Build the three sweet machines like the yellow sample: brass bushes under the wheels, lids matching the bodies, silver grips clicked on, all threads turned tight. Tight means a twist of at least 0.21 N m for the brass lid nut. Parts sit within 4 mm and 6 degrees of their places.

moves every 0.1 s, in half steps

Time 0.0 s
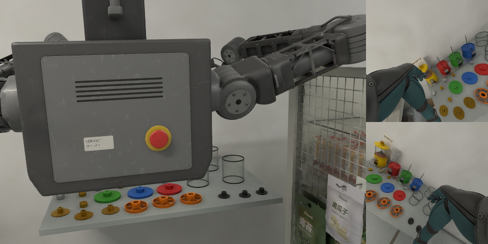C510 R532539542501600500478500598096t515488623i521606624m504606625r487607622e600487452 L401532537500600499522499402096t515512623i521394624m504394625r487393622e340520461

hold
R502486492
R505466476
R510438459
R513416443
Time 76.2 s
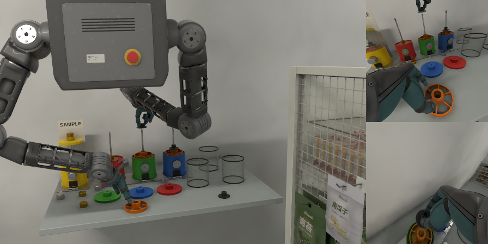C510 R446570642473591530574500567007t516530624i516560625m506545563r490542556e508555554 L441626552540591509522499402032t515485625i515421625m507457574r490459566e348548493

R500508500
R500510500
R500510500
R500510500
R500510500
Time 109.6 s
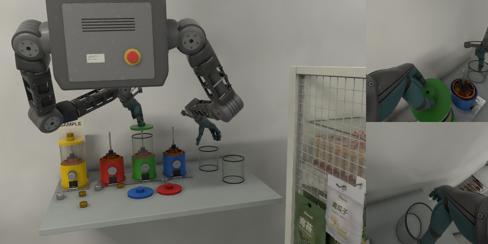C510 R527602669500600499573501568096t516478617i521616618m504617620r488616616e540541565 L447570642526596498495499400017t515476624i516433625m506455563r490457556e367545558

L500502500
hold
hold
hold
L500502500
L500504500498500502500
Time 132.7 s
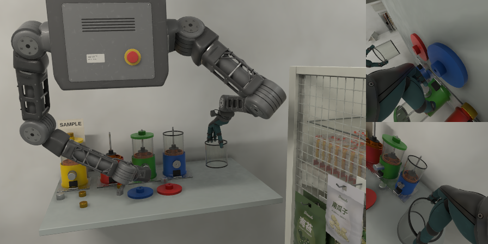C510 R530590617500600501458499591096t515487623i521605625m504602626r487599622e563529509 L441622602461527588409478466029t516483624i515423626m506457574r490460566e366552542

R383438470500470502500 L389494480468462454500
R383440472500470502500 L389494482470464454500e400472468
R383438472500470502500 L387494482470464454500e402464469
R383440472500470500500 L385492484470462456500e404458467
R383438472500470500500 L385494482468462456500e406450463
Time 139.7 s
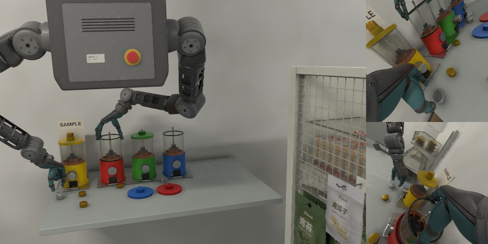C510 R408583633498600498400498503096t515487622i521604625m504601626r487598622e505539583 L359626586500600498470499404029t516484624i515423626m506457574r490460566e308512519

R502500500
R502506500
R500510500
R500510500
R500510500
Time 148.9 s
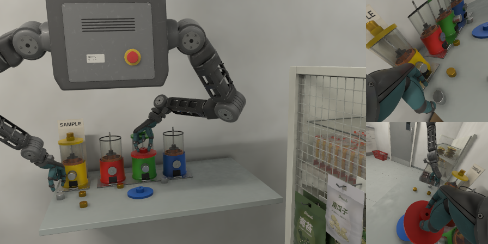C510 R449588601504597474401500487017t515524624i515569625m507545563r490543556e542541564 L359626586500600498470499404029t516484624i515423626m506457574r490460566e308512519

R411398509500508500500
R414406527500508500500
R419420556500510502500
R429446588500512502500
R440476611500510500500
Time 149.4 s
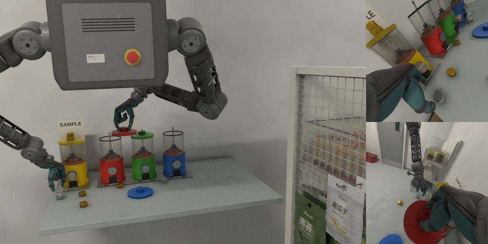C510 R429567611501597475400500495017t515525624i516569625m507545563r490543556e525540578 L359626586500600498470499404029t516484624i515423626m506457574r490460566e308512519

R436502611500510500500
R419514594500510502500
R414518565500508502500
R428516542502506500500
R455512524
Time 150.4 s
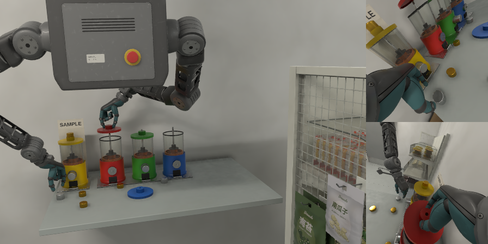C510 R408569634499597475400500503017t515524624i515569625m507545563r490543556e500532590 L359626586500600498470499404029t516484624i515423626m506457574r490460566e308512519

R502502500
R502504498
R502508498
R500510500
R500512500
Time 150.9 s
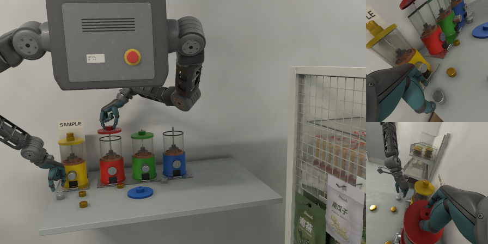C510 R408571633499597475400500503017t516524624i515568625m507545563r490543556e501533590 L359626586500600498470499404029t516484624i515423626m506457574r490460566e308512519

R498510500
R500510500
R500510502
R500510500
R500510500
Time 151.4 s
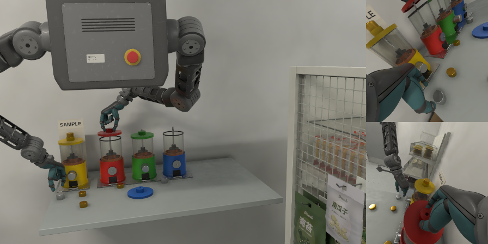C510 R408573634499597475400500503017t516525624i515568625m507545563r490543556e500534589 L359626586500600498470499404029t516484624i515423626m506457574r490460566e308512519

R500510500
R500512500500500498500
R500512500
R500510500
R500510500
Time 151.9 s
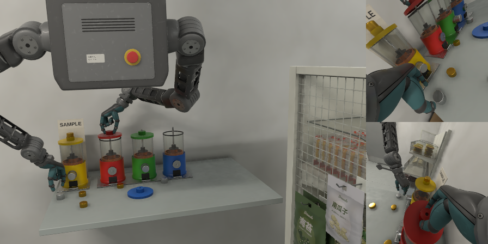C510 R408576633500597475400501503017t516525624i515568625m507545563r490543556e500534589 L359626586500600498470499404029t516484624i515423626m506457574r490460566e308512519

R500510500
R500512500
R500512500
R500512500
R500510500
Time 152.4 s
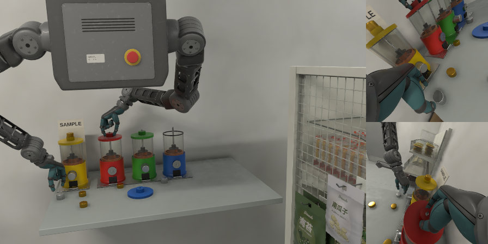C510 R408579633500597475400501503017t516525624i515568625m507545563r490543556e499534588 L359626586500600498470499404029t516484624i515423626m506457574r490460566e308512519

hold
R500502500
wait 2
Rt500510498i501491498
Rt500501500i500500501
Rt500498500i500502500
Rt500496500i500504500
Rt500492500i500508500m500499503r500499502
Rt500492500i500509500m500499507r500498506
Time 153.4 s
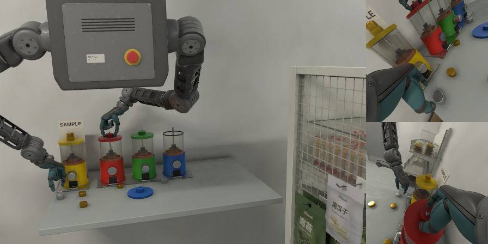C510 R408580634500597475400501503024t516520624i515572625m507545563r490543556e499535588 L359626586500600498470499404029t516484624i515423626m506457574r490460566e308512519

Ri500509500m500498507r500498508
Rt500498500i500507499m499500506r500498506
Rm499500505r500499504
Rt499501500i499501500r500500503
Ri499497501r500500502
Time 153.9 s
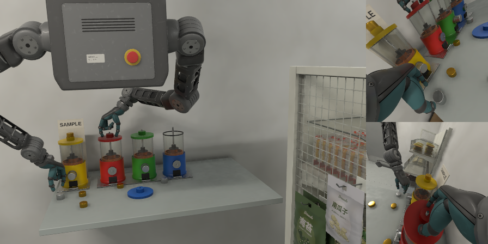C510 R408580634500597475400501503033t516514624i515582625m506543573r490540564e499535588 L359626586500600498470499404029t516484624i515423626m506457574r490460566e308512519

Ri500496501
R500486500t500503500i501498500
R502460500t501511499i501490499m500500499r500500499
R517452487500498500500t501509499i501492499
R542470460500494500500t500502500i500498500
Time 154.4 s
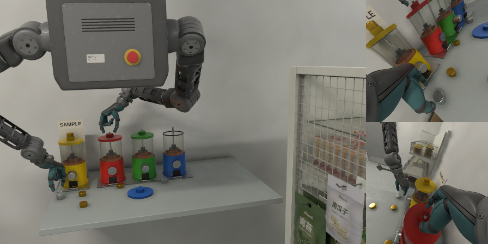C510 R409574633500597475400501503020t516523623i516573625m506543573r490540565e501534589 L359626586500600499470499404029t516484624i515423626m506457574r490460566e308512519

R568506434500490500500t499492501i499506501m500500501r500500501
R581534418498488500500t499490501i499508501
R581556418498488500500
R578568422498488500500
R572580428500488500500
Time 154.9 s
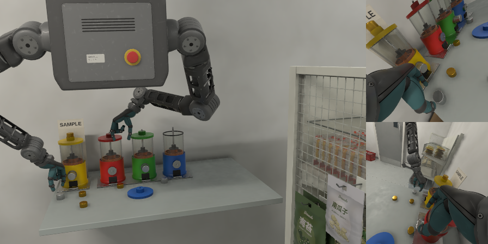C510 R427582614502597475400501493033t515514624i515580626m506543574r490540566e521542576 L359626586500600498470499404029t516484624i515423626m506457574r490460566e308511519

R566590436500488500500
R555602445500488500500
R547610454500488500500
R540614460500488500500
R536614464500488500500
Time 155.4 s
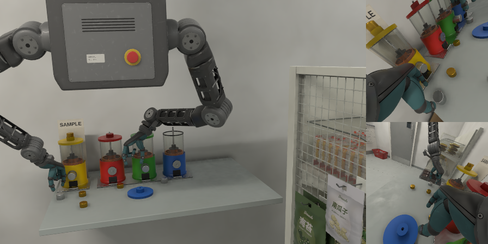C510 R441608601504597475401500483033t515514624i515580626m506543574r490540566e531546564 L359626586500600498470499404029t516484624i515423626m506457574r490460566e308511519

R530598472500490500500
R521574479500492500500
R513544487
R504520494
hold
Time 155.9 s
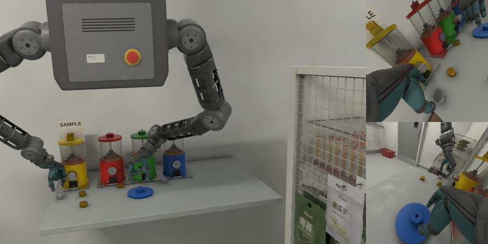C510 R446625596506597475403500477033t515514624i515580626m506543574r490540566e529548561 L359626586500600498470499404029t516484624i515423626m506457574r490460566e308512519

hold
hold
R503504490
R505512478t500502500i500499500
R506522472t501507499i501494499r500500499
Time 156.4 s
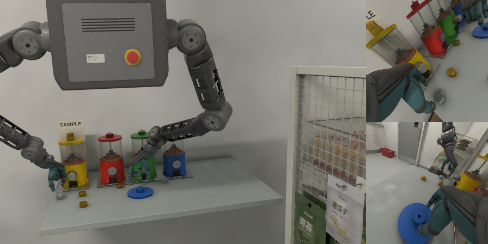C510 R446626593506597475403500477032t515514624i515580626m506543574r490540566e530549560 L359626586500600498470499404029t516484624i515423626m506457574r490460566e308512519

R505530474t500505500i500495500r500500499
R503530486t500505500i500495500r500500501
R502528494t500503500i500496500r500500501
R500516500t500503500i500495500
Rt500503500i500495500
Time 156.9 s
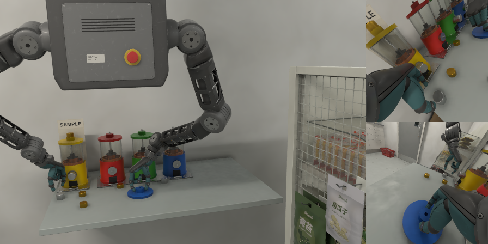C510 R447632590506597475403500477021t515521624i515572625m506543574r490540566e529550558 L359626586500600498470499404029t516484624i515423626m506457574r490460566e308512519

Rt500503500i500495500
R500500500t500504500i500495500
Ri500495499r500500499
Rt501511498i501488497m500500498r500500497
Rt501518495i502482494m500500497
Rt501520495i502481495r500500497
Rt501521494i502480494m500500497r500500497
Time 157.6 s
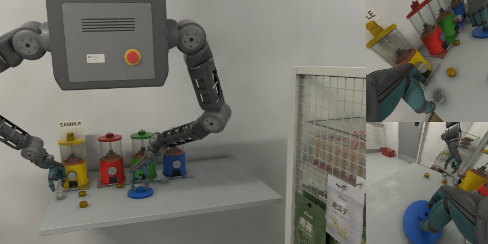C510 R447632590506597475403500477017t515523624i515568625m506543571r490540563e529550558 L359626586500600498470499404029t516484624i515423626m506457574r490460566e308512519

R500486500t501517496i502484496m500500497r500500497
R500460500t501511498i502489498m500500497r500500497
R510430507t501508498i502491498m500500497r500500497
R523406519m500500497
R540394530t501511498i501488497m500500497r500501497
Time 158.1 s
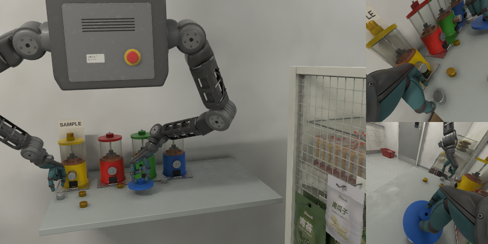C510 R449620592506597475403500477018t515523624i515569625m506543566r490540559e535547558 L359626586500600498470499404029t516484624i515423626m506457574r490460566e308512519

R552390537t501514497i502487497m500500497
R558392541t501516496i502485496m500501498e559456523
R560392543t501518496i502483496r500501499
R560392545t501519495i502481494m500501499r500502499
R560392543t502520495
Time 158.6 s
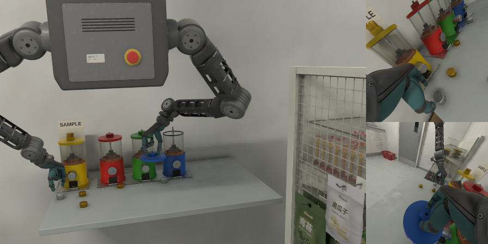C510 R463592602506597476403500478018t515524624i515569625m506544563r490542556e549537563 L359626586500600499470499404029t516484624i515423626m506457574r490460566e308511519

R560392543i503480494
R557392547
R547406565
R525428590
R506458612
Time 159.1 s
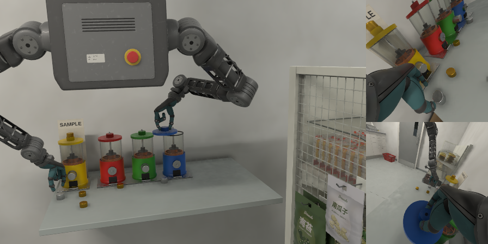C510 R476568616506597475403500478018t515523624i515568625m506545563r490543556e555527570 L359626586500600498470499404029t516484624i515423626m506457574r490460566e308512519

R497484624
R507504623
R528514616
R539518596
R536516570
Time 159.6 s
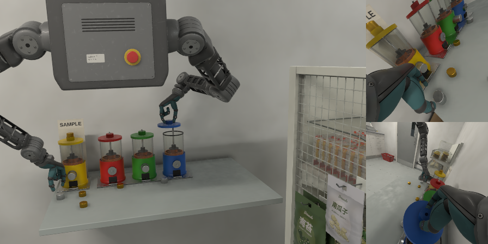C510 R480568645506596474403500477018t515523624i515568625m506545563r490543556e540524587 L359626586500600499470499404029t516484624i515423626m506457574r490460566e308512519

R524510541
hold
R504502504
hold
hold
